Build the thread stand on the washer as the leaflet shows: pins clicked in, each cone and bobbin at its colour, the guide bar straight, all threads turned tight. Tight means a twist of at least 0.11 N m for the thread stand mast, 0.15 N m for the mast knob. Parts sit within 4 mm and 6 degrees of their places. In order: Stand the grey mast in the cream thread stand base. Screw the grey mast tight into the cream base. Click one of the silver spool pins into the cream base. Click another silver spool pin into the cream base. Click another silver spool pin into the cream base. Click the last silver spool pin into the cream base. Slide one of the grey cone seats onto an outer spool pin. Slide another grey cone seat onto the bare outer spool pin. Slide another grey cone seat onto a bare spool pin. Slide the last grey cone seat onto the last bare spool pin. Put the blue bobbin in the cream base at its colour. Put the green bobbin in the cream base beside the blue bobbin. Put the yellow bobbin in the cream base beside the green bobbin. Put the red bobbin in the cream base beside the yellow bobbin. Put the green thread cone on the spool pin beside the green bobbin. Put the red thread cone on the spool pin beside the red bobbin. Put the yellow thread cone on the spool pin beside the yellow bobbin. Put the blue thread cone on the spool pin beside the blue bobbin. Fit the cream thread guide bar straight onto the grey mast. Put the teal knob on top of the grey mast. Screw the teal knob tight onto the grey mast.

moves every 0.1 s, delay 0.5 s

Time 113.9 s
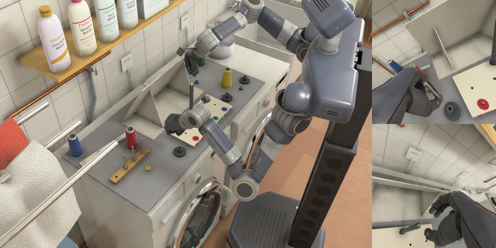C544 R512736579501600500462501592032t515524625i524570626m506571626r490540566l479539560e573683614 L500770524506598520585505448000t515462624i516445626m506455563r490457556l478458551e560770454

L528511548500504500500t501496499i501506498m500500501r500501501l501500501
L527511549500505500500m500501502r500501502l501501502e483493521
L526511549501505500500t501493498i501507498e482491524
L525512549501504500500t501492498i501508497e483491528
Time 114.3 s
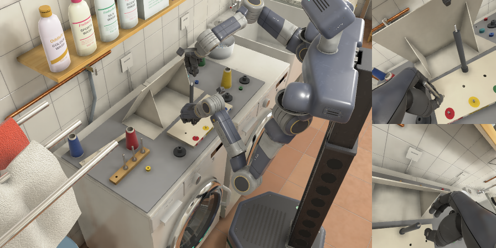C544 R512736579501600500462501592032t515524625i524570626m506571626r490540566l479539560e573683614 L515774544508598520582505443000t515462624i516445626m506455563r490457556l478458551e562772462

L524512549501504500500t501491497i501509496m500499499r499499499l500499499
L521511547501505500500t502490497i502510496m500499498
L517509539500504500500t502489496i502511496r500499498
L513507529500503500500l500500499
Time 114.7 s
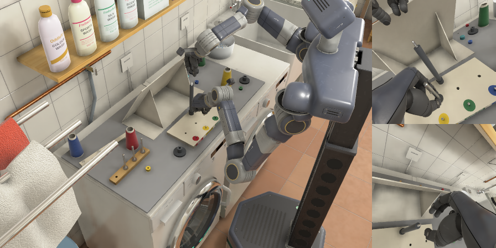C544 R512736579501600500462501592032t515524625i524570626m506571626r490540566l479539560e573683614 L527780566510598519578505437000t515463624i516445626m506456565r490458558l479459552e556771471

L508504519t501490497
R501499499 L505502512501501500500
L503501507t501492498i502510497
L502500503t501495499i501506498
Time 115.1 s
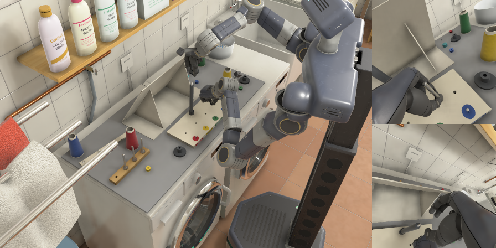C544 R512736580501600500462501592032t515524625i524570626m506571626r490540566l479539560e573683614 L537785587511598518573504432000t515462624i516445625m506455564r490457557l478458552e550767484

Lt500496499i500505498m500501501r500501501l501500501
L501500500m500501502r500501502l501501502
Lm500501503r500501502
hold
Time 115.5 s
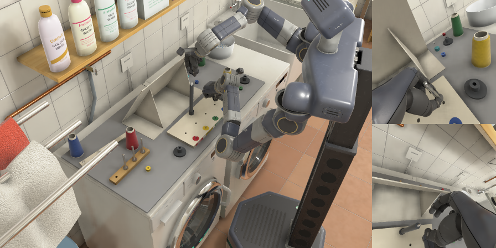C544 R512736580501600500462501592032t515524625i524570626m506571626r490540566l479539560e573683614 L540787595512598518571504430000t515462624i516445625m506455563r490457556l478458551e548764492

L501499499500500501500
hold
hold
hold
